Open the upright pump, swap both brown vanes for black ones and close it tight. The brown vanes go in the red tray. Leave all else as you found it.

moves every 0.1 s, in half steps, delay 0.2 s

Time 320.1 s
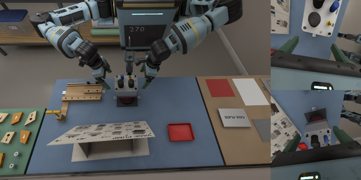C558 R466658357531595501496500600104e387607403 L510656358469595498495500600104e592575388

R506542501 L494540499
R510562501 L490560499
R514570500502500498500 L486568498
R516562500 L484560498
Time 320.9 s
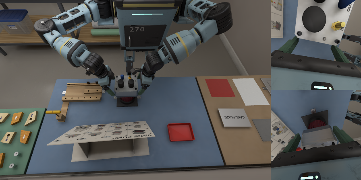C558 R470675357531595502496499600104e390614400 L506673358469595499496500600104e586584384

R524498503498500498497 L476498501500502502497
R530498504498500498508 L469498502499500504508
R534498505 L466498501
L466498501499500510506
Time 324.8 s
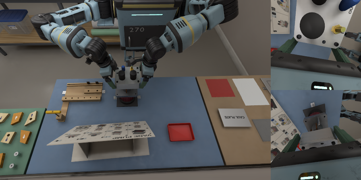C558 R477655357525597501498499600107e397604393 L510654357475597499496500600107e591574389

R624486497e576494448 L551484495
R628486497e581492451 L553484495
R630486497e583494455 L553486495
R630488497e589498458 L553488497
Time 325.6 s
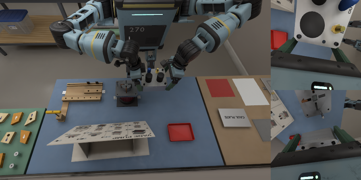C558 R513655353524597502497499600107e429601376 L547653354475597499495500600107e621577399

R632488498e595502485 L551492497
R629500499e594506489 L547504496
R625512501e594516493 L543518496498504514504
R615530501 L533536498
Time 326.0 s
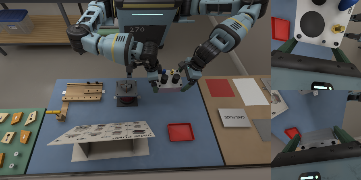C558 R530656352524597502497499600107e443601373 L564654352475597499495500600107e631580405

R603542502 L518548498
R588558504 L502564502e522556501
R574566504498500482500 L490570503
R566570507 L481576504500504516500
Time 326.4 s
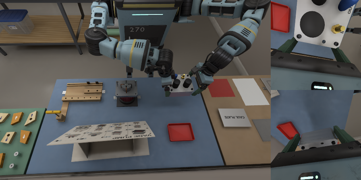C558 R546665350523597502497499600107e459606372 L580663351475597498495500600107e638587410

R562570506e533550507 L475578503
R560568506e533548509 L473576504e502560488
R557564508e531548512 L471572504e500562488
R553554509e525544511 L467562504
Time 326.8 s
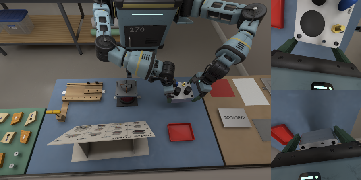C558 R552686350524597502496499600107e467619374 L586683350475597498494500600107e641600408

R547542508 L461550505
R543530508 L457538504
R544516506 L455524504
R543506508 L455514504
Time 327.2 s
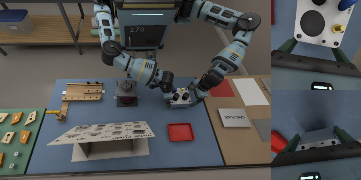C558 R554700350524597502496499600108e471627375 L588698350475597498494500600107e640608406

R543500508 L457508504
R541494508 L457504504
R539492507 L459500505
R535492507 L461498505
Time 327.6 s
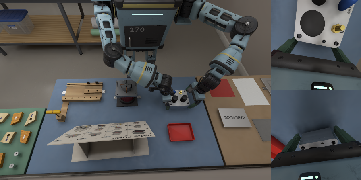C558 R554705350524597502496499600108e472630376 L588703350475597498494500600107e639610405

R533496509 L463500505
R529498508 L467500506
R525500507 L469498504
R519500507 L475500505
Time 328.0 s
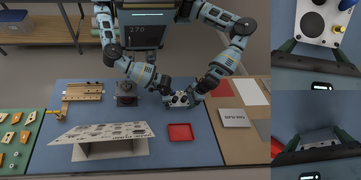C558 R554706350526597500496501600108e470630376 L588705350474597497494502600108e640611406

R515500506 L479500505
R515500506 L481500506
R515500506
R515500506501498494506
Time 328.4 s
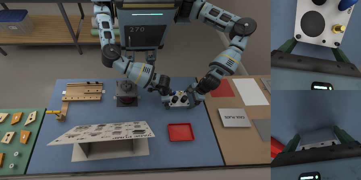C558 R554706350529596501497500600107e469631376 L588705350472596497494501600107e640612406

hold
hold
hold
R501498504501500496510 L491498505501504506510
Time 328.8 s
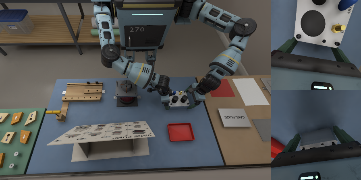C558 R554706350529596501497500600106e468631376 L588705350471596497494501600107e640612406

R489492505 L503494506
R478480501500498498500e471482492 L516486504
R478462499e471470490 L522476503
R482438500e471460490 L518456500
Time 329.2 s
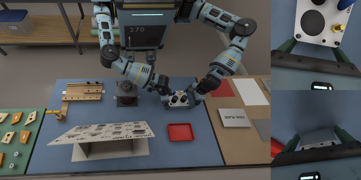C558 R552705351531595501497500600110e465630375 L589704351469595498496501600110e642612408

R486416500e471452488 L512438500
R488394498e473440490 L508416499
R490382503e479434493 L508404501
R498372502e486430496 L498390500
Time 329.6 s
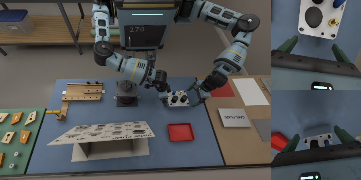C558 R549691350531595501497500600110e459620372 L592694351469595498496501600110e645607413

R499376504e492434499 L490392501502500498500
R493386507e490438501 L480394499
R476392511500500502500 L472392498500506500500
R447422519501500506500 L457404502500520498500
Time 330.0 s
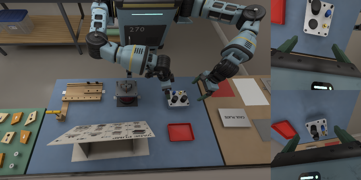C558 R548664351531595501497500600110e456605372 L592671351469595498496500600110e646597416

R422446526501500508500 L443418504501536496500
R397476528501500510500e414474510 L423438506501558494500e448460451
R381498532500500512500e401482517 L410460508499576494500
R374508533500500512500e394490524 L404480509497586492500
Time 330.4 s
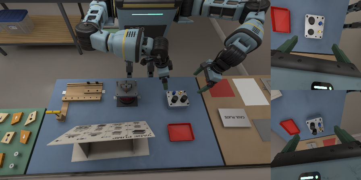C558 R538649355528596501497500600110e447598373 L583653352471596502510501599110e643591413

R374510535500500512500e397496530 L404494509495588493500
R376512536500500512500e400496537 L408502508495588493500
R376512536500498514500 L410502508493590495500
R374514535500498514500 L408504508492590497500
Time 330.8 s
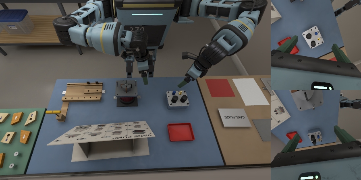C558 R512650362520598500497500600110e426596378 L563648353482597515565500576110e627586400

R374512535500500512500 L406500505492590499500
R376516536502500512500 L407504503492590499500
R376520536502500512500e416512571 L405504503490590501500
R380532534500500512500e419516578 L405504503490590503500
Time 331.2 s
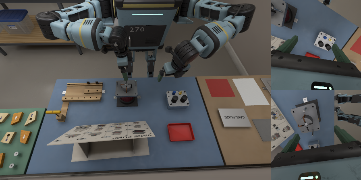C558 R482652370510600500496500600110e400598392 L541648355498599516599500511110e604587387

R387546531499500510500e424528583 L405502503492588503500
R397566528501500508500 L403502503491590505500
R410582524501500506500 L403502503493590505500
R427596520 L405504503495590507500e420508495
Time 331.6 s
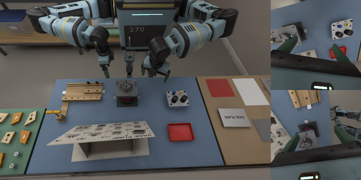C558 R457660377502600500496500600110e383603409 L520649356505600508585500447110e586588382

R439602518 L407502503495586507500
R452600514 L417502503497576508500
R466590510 L429502502499564506500
R483566504 L451502501499546506500
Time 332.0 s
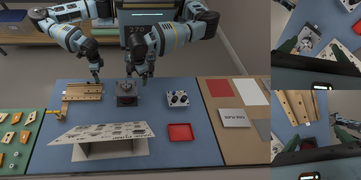C558 R443678381500600500496500600110e377610419 L502649357504600501542500409110e573590382

R496542501 L467500502499530504500
R502522500 L484500500500516502500
R502510498 L494500501
R500502498
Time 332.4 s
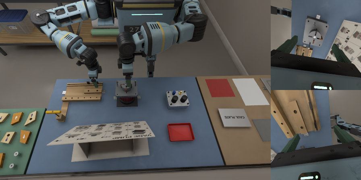C558 R438693382500600500496500600110e376615422 L491649357500600500506500400110e563593382

L500500500
hold
hold
R500500500500500500460 L488514500500500500460
R500500500500500500460 L472530500500500500460
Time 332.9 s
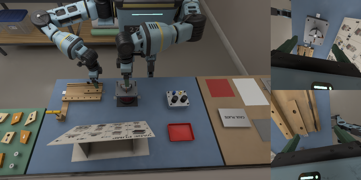C558 R438695382500600500496500600110e376615421 L490649357500600500504500400110e562593382

R500500500500500500460 L458546500500500500460
R500500500500500500460 L452552498500500502460
R500500500500500500460 L466538499500500502460e467536504
R500500500500500500460 L486514500498500500467
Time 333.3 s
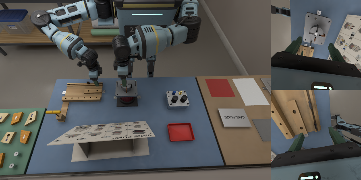C558 R438695382500600500496500600071e376615421 L485655357500600500504500400077e557596383

R500500500500500500472
L502500500500500500500
hold
R500500500
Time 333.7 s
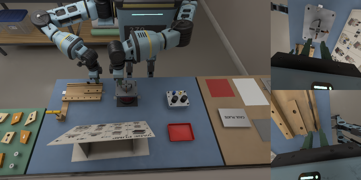C558 R438695382500600500496500600015e376615421 L480660357500600499504499400030e552601384

hold
R506500501 L504500501 B500498500
R514500500e504492486 L512500500 B500494500
R518500500 L518500500 B500491500
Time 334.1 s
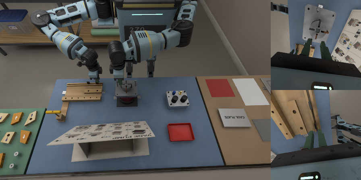C558 R438695382500600500496500600015e376615421 L480660357500600500504500400030e553601384

R518500500 L520500501 B500489500
R518502502 L518500500 B500490500
R514500502 L514500500 B500492500
R508500499 L508500501
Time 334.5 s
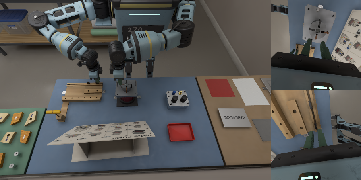C558 R439695382500600500496500600015e375615418 L480660357500600500504500400030e553601382

hold
R502500500
hold
hold
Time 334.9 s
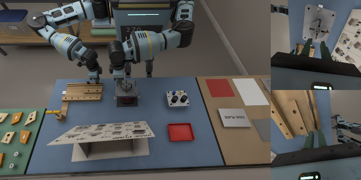C558 R439695382500600500496500600015e373615416 L480660357500600500504500400030e553600382

hold
hold
hold
R482506502 L494516499
R464514501 L488532500
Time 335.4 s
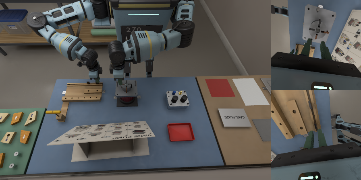C558 R439695382500600500496500600015e374615416 L480660357500600500504500400030e553600382

R461522503 L488540502
R473528502 L492538501
R486532500 L498534500500498500500
R496530497 L500526500
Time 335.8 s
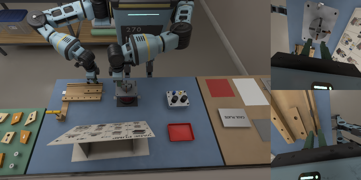C558 R432698383500600500496500600015e371616421 L478666357500600500504500400030e551605382

R500518500 L500516500
R500508500 L500508500
hold
hold
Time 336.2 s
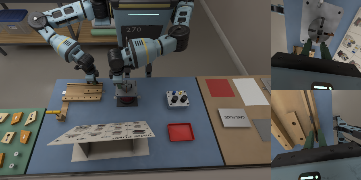C558 R431703382500600500496500600015e371617421 L478671357500600500505500400030e550607382

hold
R500500500500500500485 L500500500500500500470
hold
hold
hold
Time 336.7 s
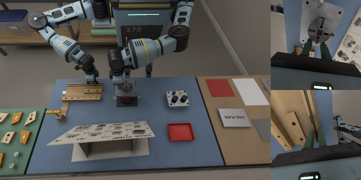C558 R431703382500600500496500600014e371617420 L478672357500600500505500400023e551607382

hold
hold
R500494500 L500490500
R502484500 L500474500
R502474500 L500458500
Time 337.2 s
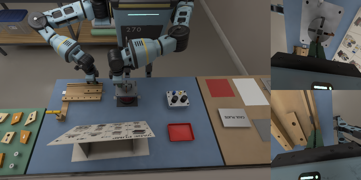C558 R431703382500600500496500600004e371617421 L478672357500600500505500400004e550607382

R500470500 L502452500
R502462498 L500446500
R506454497 L500440500
R509442495 L511446493
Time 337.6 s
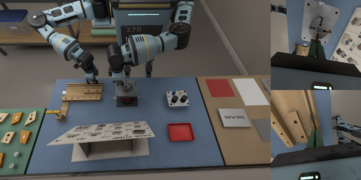C558 R431699382500600500496500600004e371616422 L478664357500600500505500400004e551603382

R511432495 L528462484
R513422494e500474498 L550482471
R515416492e503470492 L573498455500502500500
R517414490 L590508444
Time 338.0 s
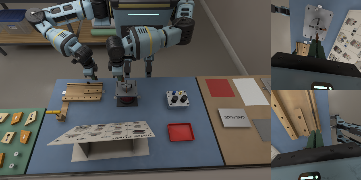C558 R433684381500600500496500600004e370612423 L482653355500600500505500400004e556597382

R519414491 L599514439502502500500
R526418487 L603512437502504500500
R535430481 L605512438500504498500
R548446474 L606512436
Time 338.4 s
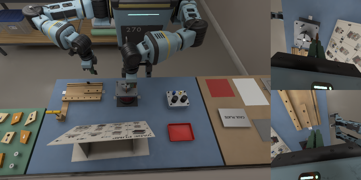C558 R436668380500600500496500600004e371607421 L499654344500600500504500400004e567598380

R559458468 L606512436
R568472463e550472430 L606514436500502500500
R574486460e558472429 L604514435498504500500
R578496458 L601522437496502499500
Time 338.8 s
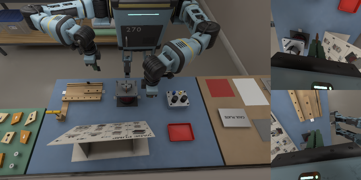C558 R446655375500600500496500600004e378602410 L521656331500600500502500400004e581601380

R578500458498500500500 L599534437490502501500
R576502458 L595554440486502500500
R572500461 L589564441480502499500
R561502468 L582572443476502499500
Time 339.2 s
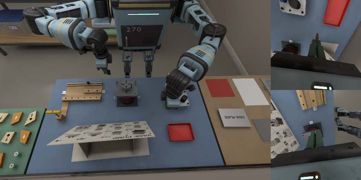C558 R463654366500600500496500600004e391597395 L543662317500600497500497400004e590604381

R548508474e546492470 L578578444474502500500
R533516482e531498480 L571576449474502500500
R517526490 L562568456476502501500
R506530497 L549552466480502501500
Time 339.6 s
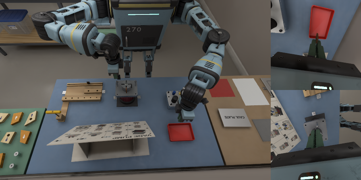C558 R476655359500600500496500600004e404596385 L562677305500598481499481402004e598613383

R500524498 L533536476488502500500
R498516500 L518520486492500501500
R500510500 L507510493
R500504500
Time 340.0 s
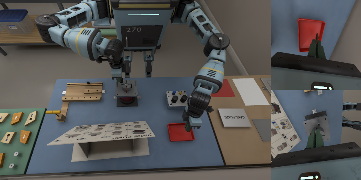C558 R478660357500600500496500600004e406599383 L574689297499594467497467406004e603620385

L500500500
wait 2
R500504500 L490514503
R500506500 L479532505
L473548504
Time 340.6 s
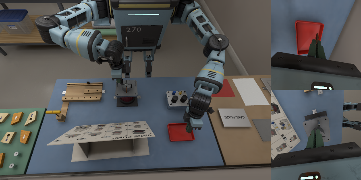C558 R478661357500600500496500600004e406599383 L574690296499594466498466406004e603621385

L475552503
L486544502
L494532499
R500500502 L500518498
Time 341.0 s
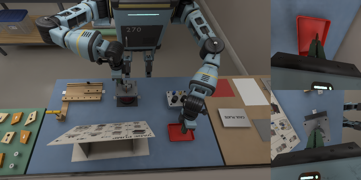C558 R478662357500600500496500600004e406600383 L569698297499594466498466406004e599625384

L500510498
hold
hold
hold
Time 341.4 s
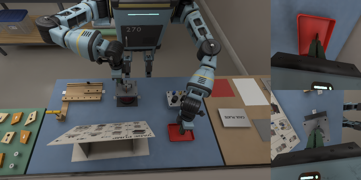C558 R478662358500600500496500600004e406600383 L569702297499594465498465406004e597628384

hold
R501500496
R501500494
hold
hold
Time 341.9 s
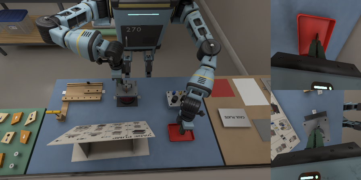C558 R478662358500600500496500600004e406600383 L569702297499594465498465406004e597628384

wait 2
R500502498
R502506498
R500508498
R500508498
R500508498
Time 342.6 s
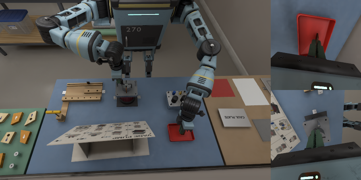C558 R478663357500600500496500600004e406600383 L569702297499594465498465406004e597628384

R500508498
R500508498
R500510498
R500512498
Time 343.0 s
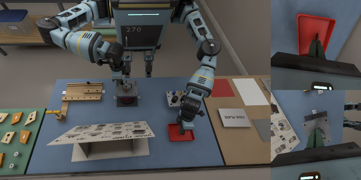C558 R478664357500600500496500600004e406601383 L569702297499594465498465406004e597628384

R500512498
R502512498
R502512498
R500512498
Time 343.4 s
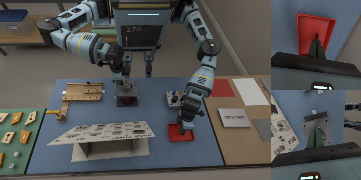C558 R478666357500600500496500600004e406602383 L569702297499594465498465406004e597628384

R500512498
R500512498
R500512498
R502512498
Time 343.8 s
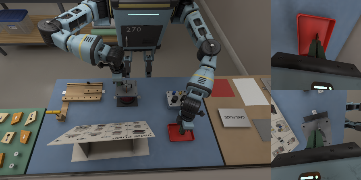C558 R478669357500600500496500600004e406603383 L569702297499594465498465406004e597628384

R502512498
R502512498
R502512498
R502512498
